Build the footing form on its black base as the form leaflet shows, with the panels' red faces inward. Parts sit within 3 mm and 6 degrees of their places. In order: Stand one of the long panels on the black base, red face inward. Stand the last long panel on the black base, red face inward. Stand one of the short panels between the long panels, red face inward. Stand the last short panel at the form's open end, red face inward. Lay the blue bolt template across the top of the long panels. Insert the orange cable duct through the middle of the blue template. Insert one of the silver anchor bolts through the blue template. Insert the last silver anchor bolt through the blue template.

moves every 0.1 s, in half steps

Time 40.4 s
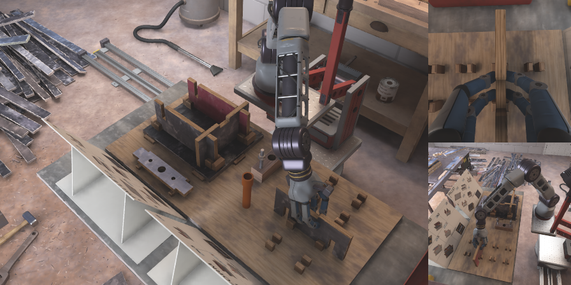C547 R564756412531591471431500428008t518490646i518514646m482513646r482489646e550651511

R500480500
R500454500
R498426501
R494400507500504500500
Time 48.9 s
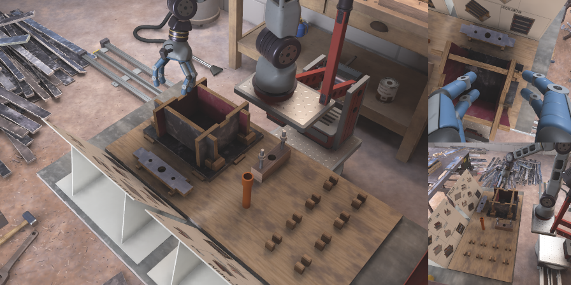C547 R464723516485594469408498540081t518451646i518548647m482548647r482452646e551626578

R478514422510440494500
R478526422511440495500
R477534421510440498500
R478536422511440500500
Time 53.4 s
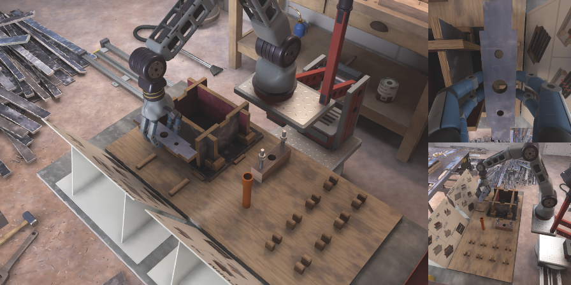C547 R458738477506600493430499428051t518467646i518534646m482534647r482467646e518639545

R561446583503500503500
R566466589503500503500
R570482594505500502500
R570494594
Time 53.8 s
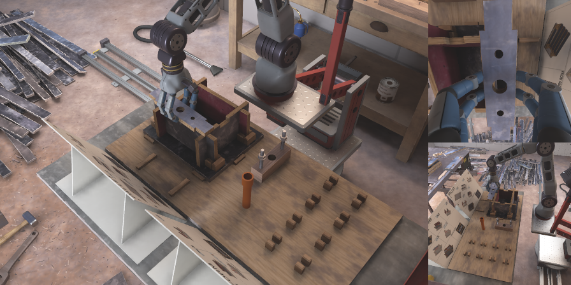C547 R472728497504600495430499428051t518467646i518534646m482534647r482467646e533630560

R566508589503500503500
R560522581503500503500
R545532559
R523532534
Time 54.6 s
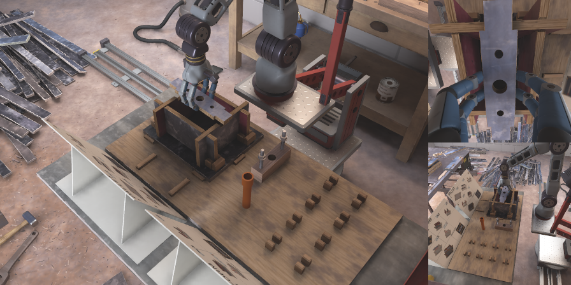C547 R485735515502600497430500428051t518467646i518534646m482534647r482467646e545626571

hold
R500502500
R500508500500498500500
R500518500
R500522500
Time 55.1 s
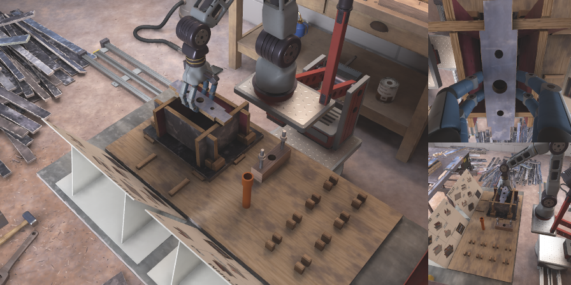C547 R485738514502600497431500428051t518467646i518534646m482534647r482467646e544627571

R502522499
R505514496
R508506492
R506504493497500497500
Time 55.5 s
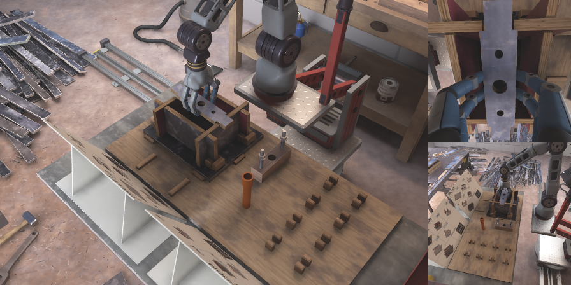C547 R486740514503600497431500428051t518467646i518534646m482534647r482467646e543627569

R502506499494500496500
R498512501493500494500
R499512503493500494500
R499514503496500495500
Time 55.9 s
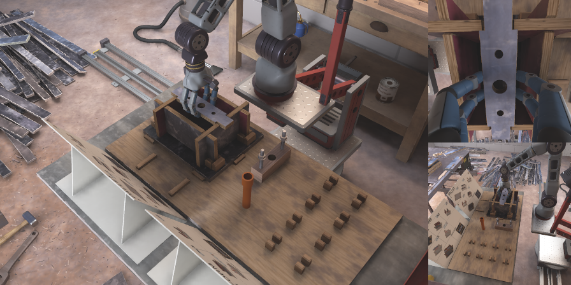C547 R486742514506600493431499428051t518467646i518534646m482534647r482467646e542627569

R499510503
R498508501
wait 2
Rt500507498i500490498m500490498r500510498
Rt499500500i500499500m500499500r500501500
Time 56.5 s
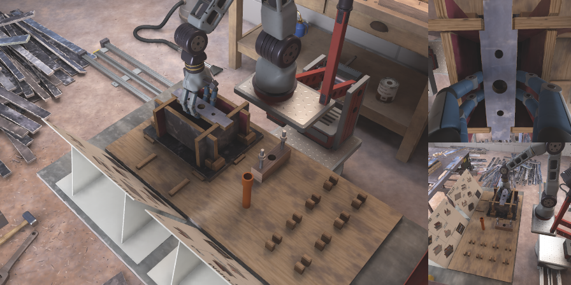C547 R485744514507599493431499428052t518467646i518534646m482534647r482467646e541627568

Rt500499500i500501500m500501500r500499500
hold
Rt500499500i500501500m500501500r500499500
Rt500499500r500499500
Rt500496500i500504500m500504500r500496500
Ri500503500m500503500
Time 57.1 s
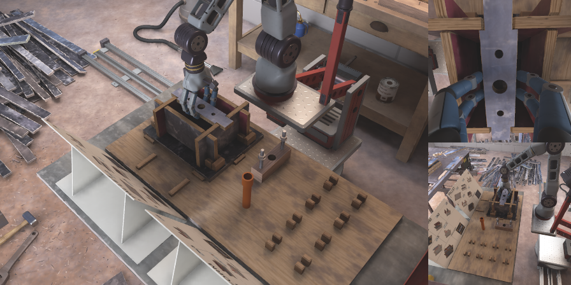C547 R485744514507599493431499428057t518464646i518537646m482537647r482464646e541627568

hold
hold
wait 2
R500488500t500497500i500503500m500503500r500497500
R501474497499500498500
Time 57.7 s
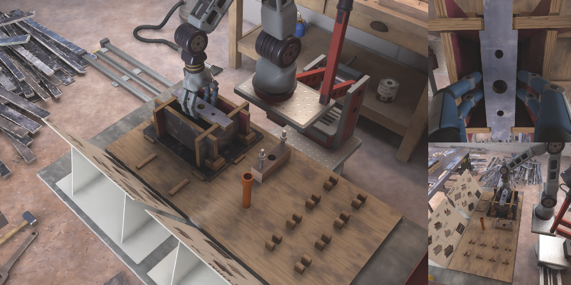C547 R485743514507599493431499428063t518461646i518539646m482539647r482461646e541627569

R509454481496506495500m500503500r500497500
R516444461492512492500
R529446434486520488500
R538460415483528485500
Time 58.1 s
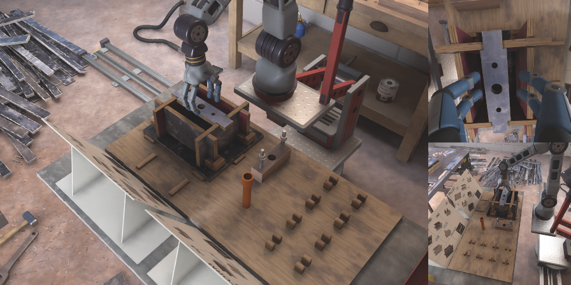C547 R489733507511599487425499433067t518459646i518541646m482542647r482458646e544627570

R546474403480532484500
R547482400478532483500
R546488398474532485500
R546490398473532487500
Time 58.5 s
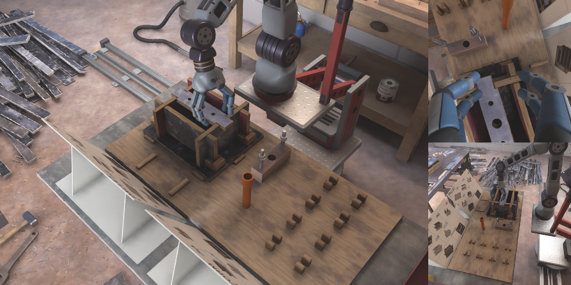C547 R498728486517594470413500451067t518459646i518541646m482542647r482458646e544627568

R548492397474534489500
R548492397474534489500
R548494397473534492500
R548496397471532493500
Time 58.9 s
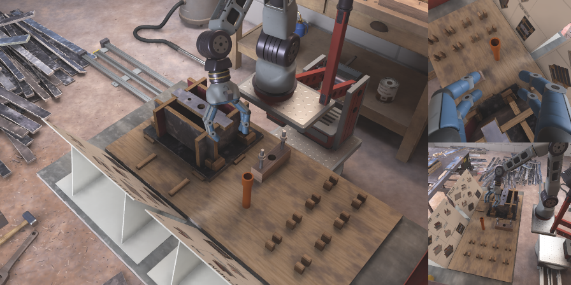C547 R508726465514586450404500473067t518459646i518541646m482542647r482458646e545627565

R548502397472532495500
R545508401472530496500
R540516414478526499500
R528526432482520499500
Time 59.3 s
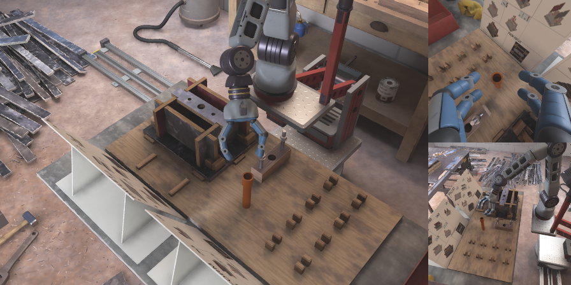C547 R518727445505575434400500493067t518459646i518541646m482542647r482458646e546628559

R515526459489512500500
R505524481
R500512496
hold
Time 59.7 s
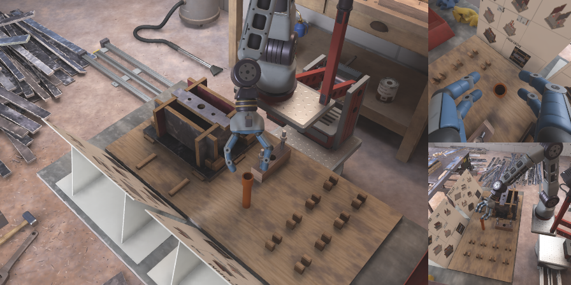C547 R520732439501572431400500498067t518459646i518541646m482542647r482458646e545630553

hold
hold
R499508498t500502500i500498500m500498500r500502500
R500518496t500505500i500495500m500495500r500505500
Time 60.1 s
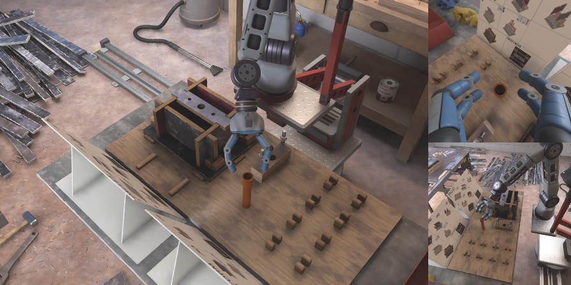C547 R519732439501572431400500498067t518459646i518541646m482542647r482458646e545630553

R501534491t500509500i500491500m500491500r500509500
R502544488t500510500i500489500m500489500r500511500
R501542487t500511500i500488500m500489500r500512500
R501526491t500511500i500488500m500488500r500512500
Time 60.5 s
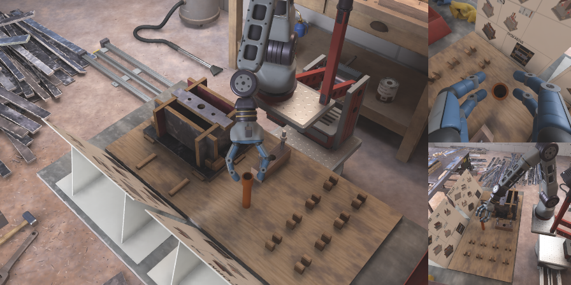C547 R520740437501572431400500498044t518470646i518530646m482531647r482469646e543632547

R500512496t500505500i500496500m500495500r500504500
Rt500504500i500494499m500493499r500506499
Rt500501500i500499500m500499500r500501500
Rt500504500i500496500m500496500r500504500
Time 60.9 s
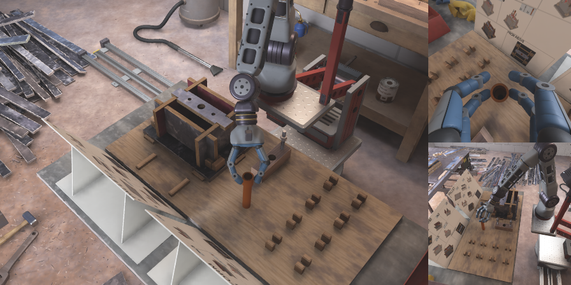C547 R520741436501572431400500498030t518477646i518523646m482523647r482476646e543632545

Rt500501500i500498500m500497500r500502500
Rt500504499i500493498m500492498r500507498
Rt500507497i500489496m500487495r500512496
Rr500512496
Ri500494498m500488496
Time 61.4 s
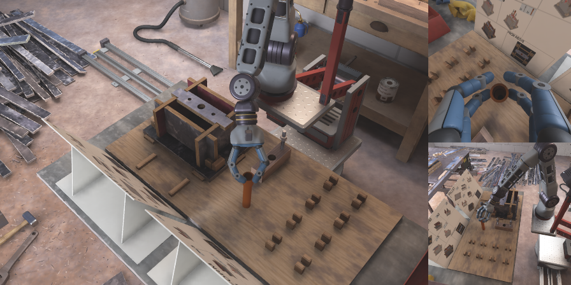C547 R520741436501572431400500498012t518485644i518513643m482521646r482478646e543632545

Rt500501500
hold
hold
R500494500
R500484500i500501501m500490497r500511497
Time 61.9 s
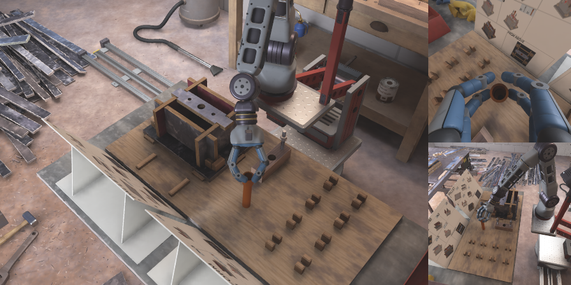C547 R520741436501572431400500498009t518485644i518511643m482521646r482478646e543632546

R500468500t500495503i500509504m500499501r500503501
R500452500i500509504
R499436503r500504500
R497424508m500497500
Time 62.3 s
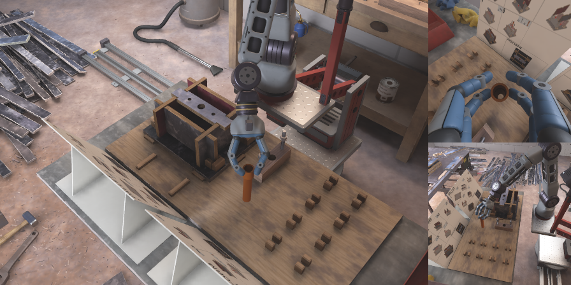C547 R520730437501572431400500498022t518481647i518519646m482523647r482478647e545630551

R494412516t500499500m500496499r500505499
R489408524
R483414537m500495499r500505499
R476426551m500494499r500506499
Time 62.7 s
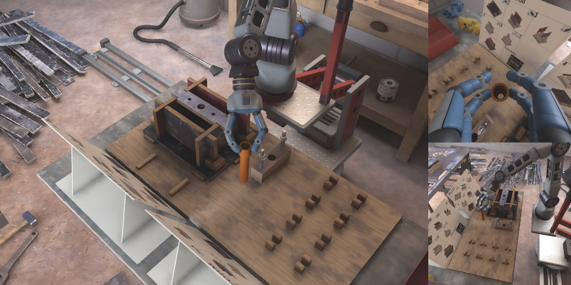C547 R518714441501572431400500498024t518480647i518519647m482523647r482478647e548627563

R471440564r500506498
R466452575m500494498
R464462585m500493498r500507498
R460470591
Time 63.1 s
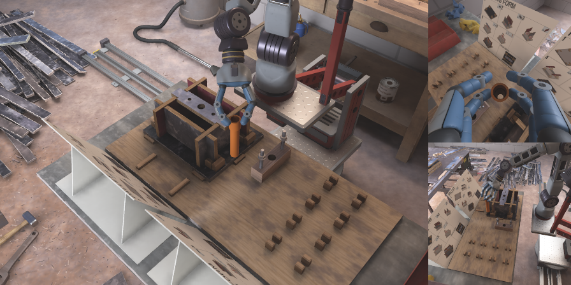C547 R510703458501572430400500498024t518480647i518520647m482522648r482478647e553626577

R458476596m500492498r500507498
R457482598m500492497
R456482601
R454486602m500491497r500508497
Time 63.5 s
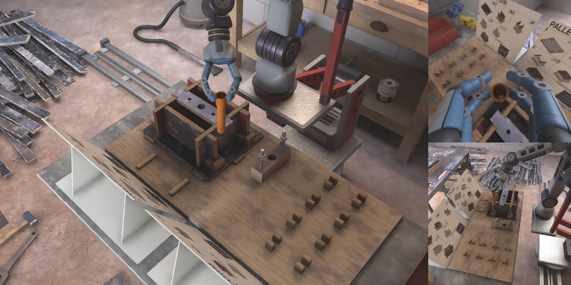C547 R501699479501572430400500498024t518480647i518520647m482522647r482478647e561626587

R454488602
R454494602m500491497r500509497
R455500599
R457508594m500490497
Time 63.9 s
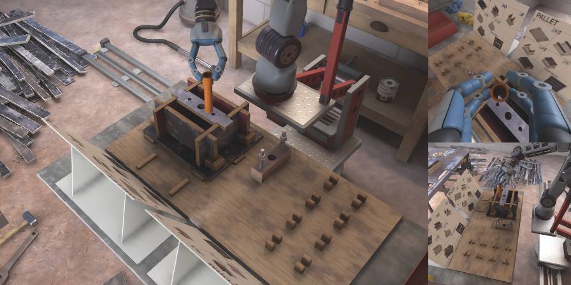C547 R492698499501572430400500498024t518480647i518520647m482522647r482478647e569627589

R465516578r500510497
R472518562
R479520543m500489497
R486518530r500511497
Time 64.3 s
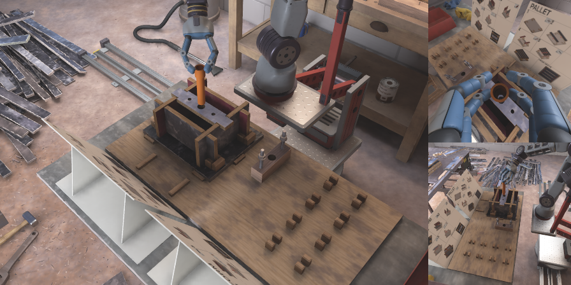C547 R486701511501572430400500498024t518480647i518520647m482522647r482478647e570627586

R495514513500500500500
R498510505
Rm500488497r500512497
hold
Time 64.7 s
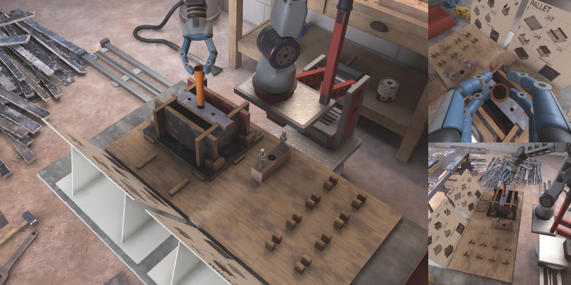C547 R486703512501572430400500498024t518480647i518520647m482522647r482478647e569626585

Rm500488496
hold
Rm500487496r500513496
R500502500
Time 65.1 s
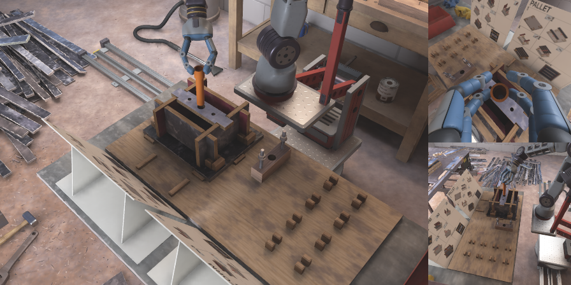C547 R486703512501572430400500498024t518480647i518520647m482521647r482478647e569626585

R500506500
R498508501m500487496r500514495
R500510500
R500510500
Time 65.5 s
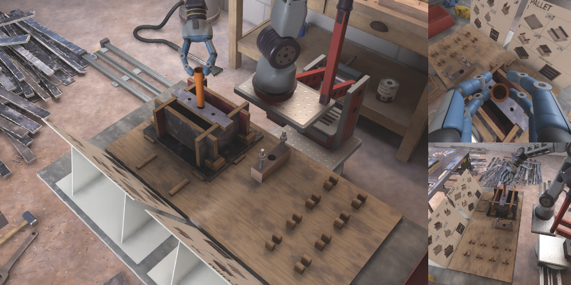C547 R486705512501572430400500498024t518480647i518520647m482521647r482479647e568626585

R500510500m500486495r500514495
R498512501r500515495
R500512500
R500512500m500485495
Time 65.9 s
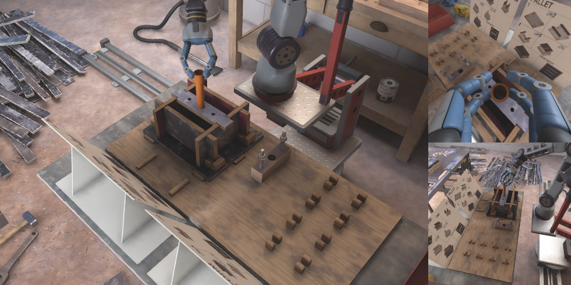C547 R486707512501572430400500498024t518480647i518520647m482521647r482479647e567626585

R500510500
R500508500
Rr500516495
R500502500m500484495
hold
Rr500516494
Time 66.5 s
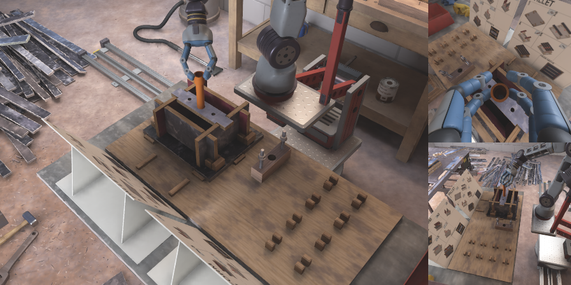C547 R485709512501572430400500498024t518480647i518520647m482521647r482479647e567626584

hold
R500504500r500517494
R500524500m500483494
R500548500
R500572500r500517494
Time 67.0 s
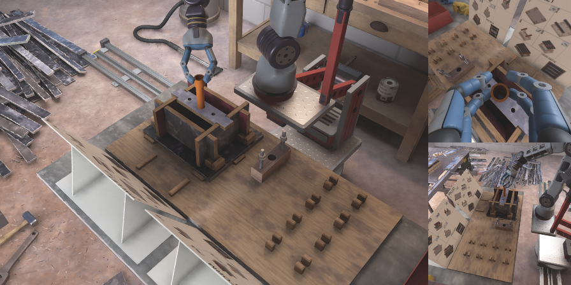C547 R485713512501572430400500498024t518480647i518520647m482522647r482479647e564626584

R502586499m500482494
R500590500
R500580500r500518494
R501556502
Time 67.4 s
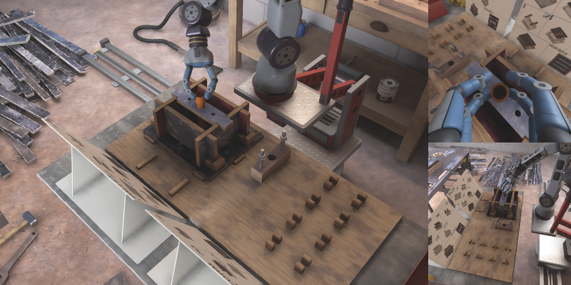C547 R485730512501572430400500498024t518480647i518520647m482522647r482479647e554626580

R501532502m500481493
R500512500
hold
Rm500481493
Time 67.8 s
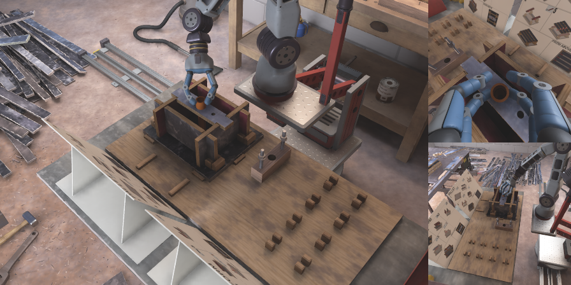C547 R485735512501572430400499498024t518480647i518520647m482521647r482479647e550626579

Rr500519494
hold
Rt500496500i500504500m500484494r500515494
Rt500493500i500507500m500488495r500511495
Rt500490500i500510500m500493496r500506496
Rt500491500i500510500m500498496r500502497
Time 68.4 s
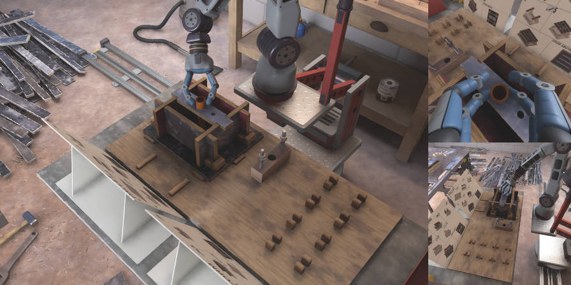C547 R485735512501572431400500498037t518473647i518526647m482521646r482478646e550626579

R500500500t500494500m500500497r500501498
Ri500504500m500502499r500499499
Rm500503500r500497500
Rm500505501r500496500
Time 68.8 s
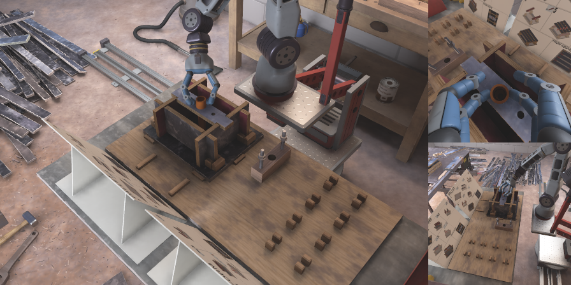C547 R485735512501572430400500498049t518467647i518532647m482524644r482476644e550626579

Rm500507502r500493501
Rm500508503r500493502
Rm500506502r500494502
hold
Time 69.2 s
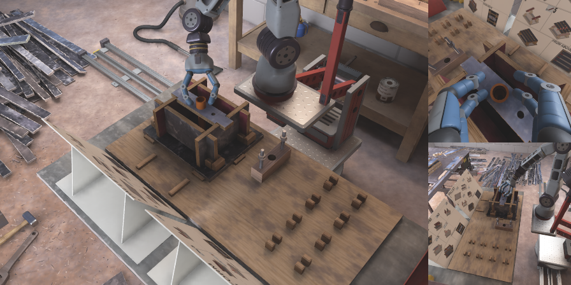C547 R485735512501572430400500498049t518467647i518533647m482532647r482468646e550626579

hold
R500488500
R504472498
R517452484500498500500
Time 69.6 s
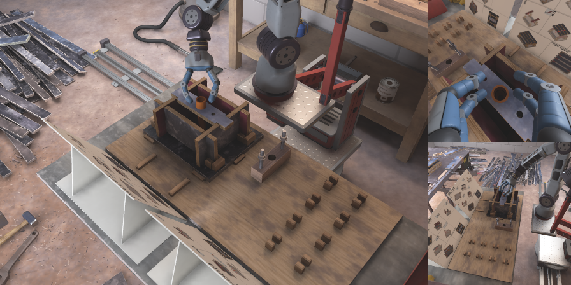C547 R486731512501572430400500498049t518467647i518533647m482533647r482467647e553626579

R534442468500494500500
R557454445502490499500
R575476430502488499500
R585496419500486500500
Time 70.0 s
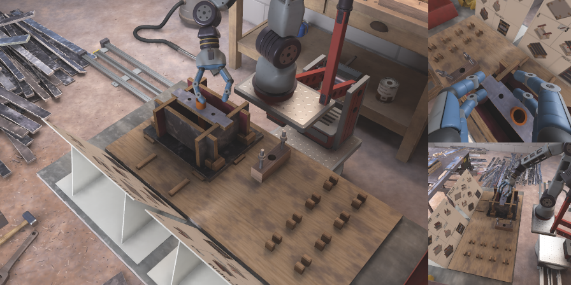C547 R498723500506573432400500491049t518467647i518533647m482533647r482467647e562626584

R587504418500486500500
R585512419500486500500
R585514419500484500500
R584518417499484498500
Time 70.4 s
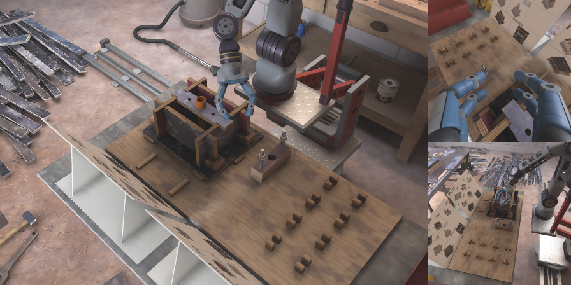C547 R516725483512573433402499481049t518467647i518533647m482533647r482467647e560626585

R582522418499486498500
R575532425500488500500
R563538434500490500500
R540538455
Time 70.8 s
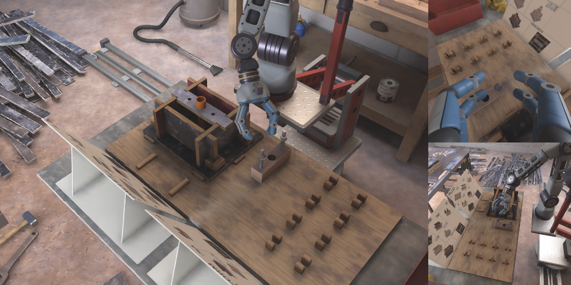C547 R531732469518573434404500474049t518467647i518533647m482533647r482467647e553626577

R520532474500496500500
R505518491
hold
hold
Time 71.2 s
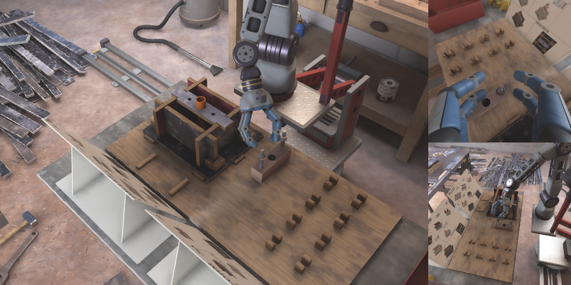C547 R532735467519573435404500472049t518467647i518533647m482533647r482467647e551626571

hold
R501508497t500502500i500498500m500498500r500502500
R502520495t500505500i500495500m500495500r500505500
R503536492t500505500i500495500
R504546490t500505500i500495500m500495500r500505500
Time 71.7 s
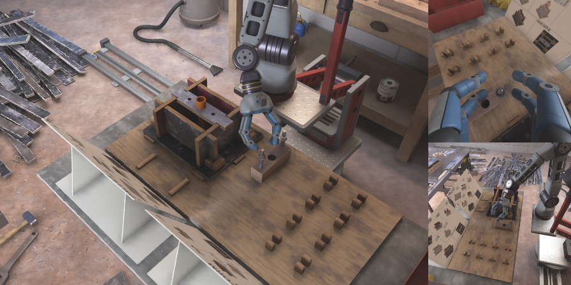C547 R533739466518573435404500472042t518471647i518529647m482529647r482471647e550626568

R502542490t500505500i500495500m500495500r500505500
R501530493t500505500i500495500m500495500r500505500
R500514496t500506500i500495500m500495500r500505500
Rt500506500i500495500m500495500r500505500
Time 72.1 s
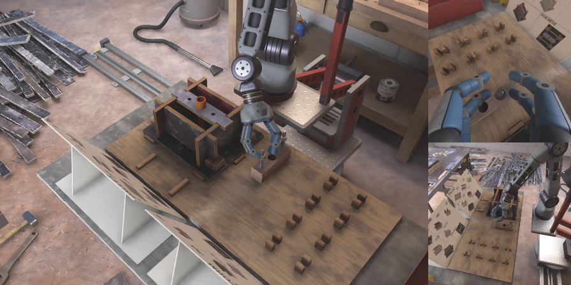C547 R533745464519573435404500472030t518478647i518523647m482524647r482476647e547628562

Rt500506500i500495500m500495500r500505500
Rt500505500i500495500m500495500r500505500
Rt500505500i500495500m500495500r500505500
Rt500505500i500495500m500495500r500505500
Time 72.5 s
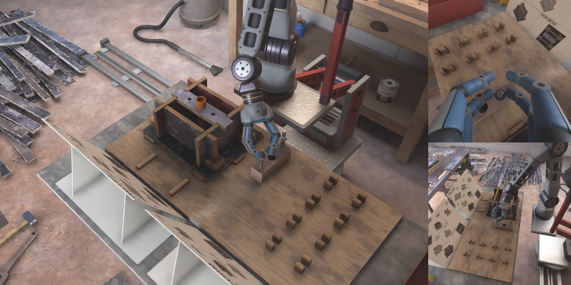C547 R533745464519573435404500472017t518485647i518518647m482518647r482482647e547628561

Rt500505500i500495500m500495500r500505500
Rt500505500i500495500m500495500r500505500
Rt500505500i500495500m500495500r500505500
Rt500505500i500495500m500495500r500505500
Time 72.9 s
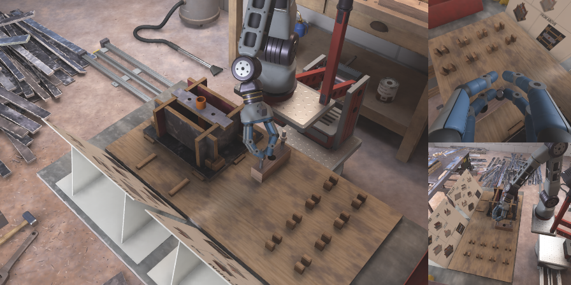C547 R533745464519573435404500472005t518491647i518512647m482513647r482487647e547628562

Rt500505500i500495500m500499500r500501500
Ri500494500
Rt500501499i500498499m500496498r500504498
Rt500504497i500493496m500490496r500510496
Rt500504498i500495497m500492497r500508497
